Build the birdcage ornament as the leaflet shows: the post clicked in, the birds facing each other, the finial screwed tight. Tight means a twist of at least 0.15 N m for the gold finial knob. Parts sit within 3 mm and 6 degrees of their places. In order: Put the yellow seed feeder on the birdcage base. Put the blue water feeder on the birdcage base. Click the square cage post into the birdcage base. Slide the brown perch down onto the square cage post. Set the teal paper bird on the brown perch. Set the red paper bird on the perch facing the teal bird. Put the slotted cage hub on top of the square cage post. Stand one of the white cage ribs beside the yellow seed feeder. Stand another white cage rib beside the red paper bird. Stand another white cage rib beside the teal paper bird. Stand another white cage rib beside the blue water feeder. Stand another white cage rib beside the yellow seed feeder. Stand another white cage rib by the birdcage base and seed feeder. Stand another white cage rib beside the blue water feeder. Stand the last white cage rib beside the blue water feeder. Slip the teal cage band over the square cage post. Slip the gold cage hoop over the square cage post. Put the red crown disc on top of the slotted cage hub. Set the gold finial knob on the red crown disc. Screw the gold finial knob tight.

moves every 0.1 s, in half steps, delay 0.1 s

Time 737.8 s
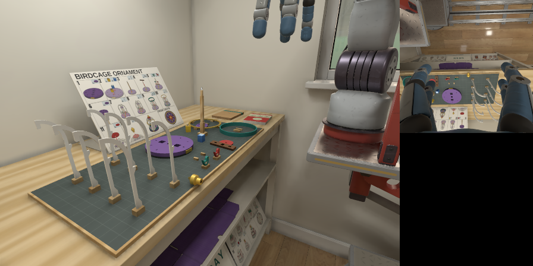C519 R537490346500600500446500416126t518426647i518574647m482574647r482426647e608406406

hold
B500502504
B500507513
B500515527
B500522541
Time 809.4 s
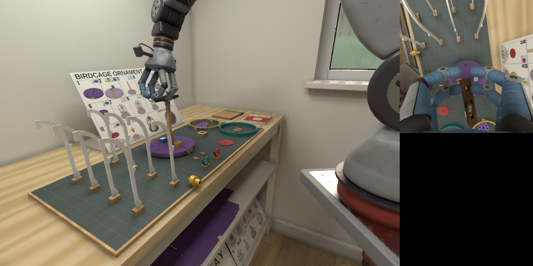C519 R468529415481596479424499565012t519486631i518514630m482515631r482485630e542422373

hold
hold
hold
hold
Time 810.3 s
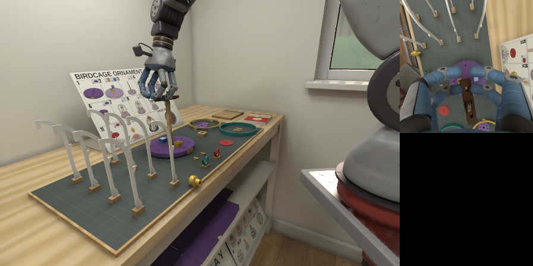C519 R468529415481596478424500566012t519486631i518514630m482515630r482485631e541422373

hold
hold
R500500500501504503500
R500500500506504506500
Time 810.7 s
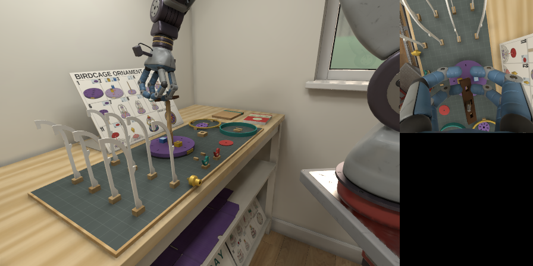C519 R468529415482596479425500566012t519486631i518514630m482515630r482485631e541422373

R500500500511506512500
R500500500514506515500
R499500502516508516500r500524483
R497502503516510516500
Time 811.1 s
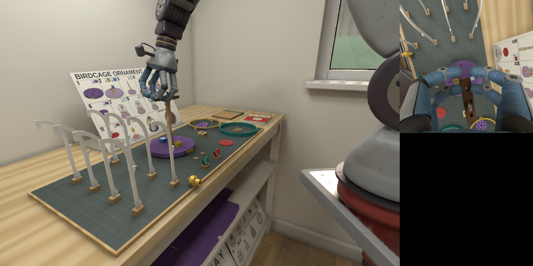C519 R467529415471595489428486568012t519486631i518514630m482515631r482486630e546418369

R496502505514512515500
R496502505515514513500m500476484r500523484
R496504507513516511500
R493504508512518510500
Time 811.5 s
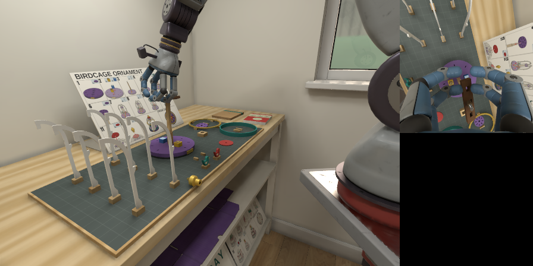C519 R467529416463593501436474572012t519486631i518514630m482515631r482486629e549416366

R493502510506516506500r500523485
R493500508503512503500m500476483
R494502506r500523486
hold
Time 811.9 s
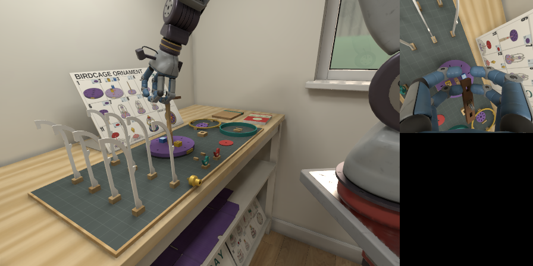C519 R466529418460591509445468577012t519486631i518514630m482515631r482486629e550415364

hold
hold
R500500500500500500500m500476482r500523487
hold
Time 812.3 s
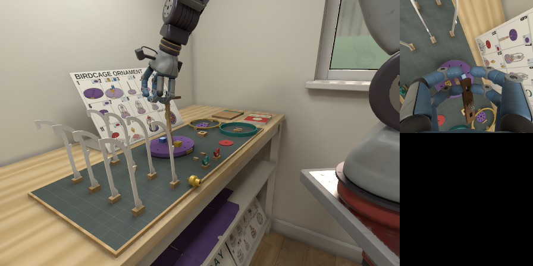C519 R466529418460591509445468577012t519486631i518514630m482515631r482486629e549415363

hold
hold
Rr500523488
R500500500500500500500m500476481
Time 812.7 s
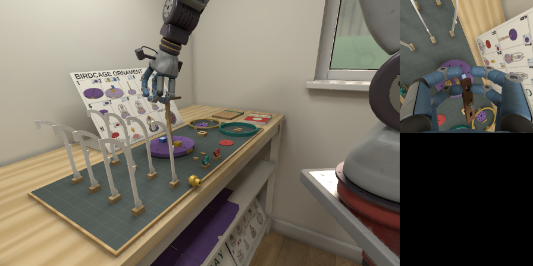C519 R466529418460591510445468577012t519486631i518514630m482515631r482486629e550415363

hold
Rr500523488
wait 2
Rt500497500i500503500m500479481r500519490
Rt500494500i500507500m500483482r500515491
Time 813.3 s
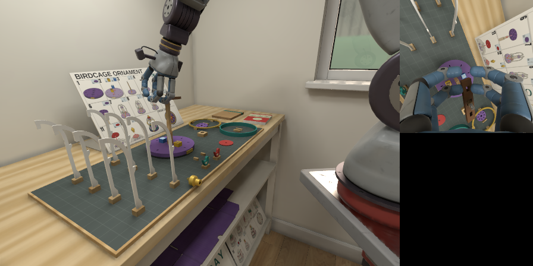C519 R466529418460591510446468578012t519486631i518514630m482515631r482486630e550415363

Rt500490500i500510500m500487484r500510493
Rt500491501i500510500m500490486r500506494
Rt500494500m500491488r500503495
Rm500493491r500502497
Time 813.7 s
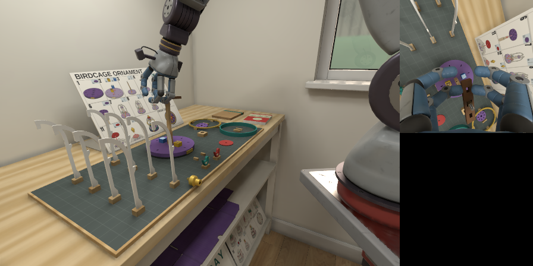C519 R466529418460591510445468577032t519475631i518524630m482516626r482485627e549415363

Rm500495494r500500499
Rm500496496r500499500
Rm500498499r500498501
Rm500500501r500497502
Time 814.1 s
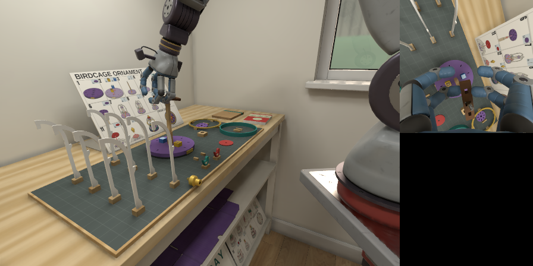C519 R466529418460591510445468577036t519474631i518526630m482516623r482482627e549415363

Rm500502503r500496502
Rm500504504r500495502
Rm500508506r500495502
Rm500508505r500496502
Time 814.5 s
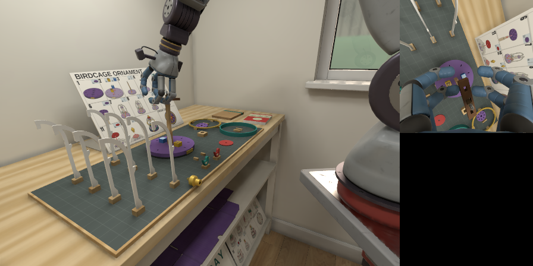C519 R466529418460591510445468577036t519474631i518526630m482517625r482478629e550415363

Rm500507503r500497501
hold
hold
hold
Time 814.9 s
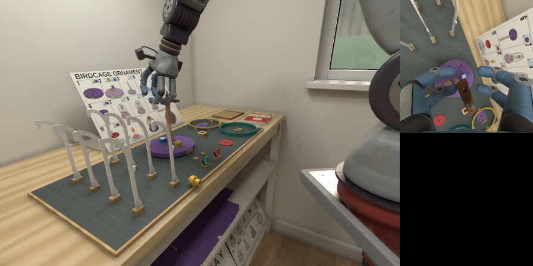C519 R466529418460591510445468577036t519474631i518526630m482525630r482474630e550415363

hold
hold
R499496497498498499500
R502488494
